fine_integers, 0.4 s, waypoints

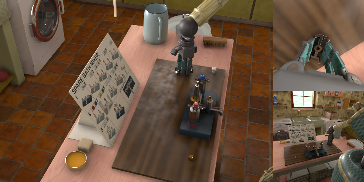R 665 -364 891, 0 0 -100, 34 -94 0, 36. Base. Camera 796 1008 1925, 6 -75 -65, -100 -7 0
66502,-36380,89072,-30893,-5487,44,3599,0,0,0

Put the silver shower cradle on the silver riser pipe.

66458,-36319,89043,-30922,-5354,-85,0,-14,1,1
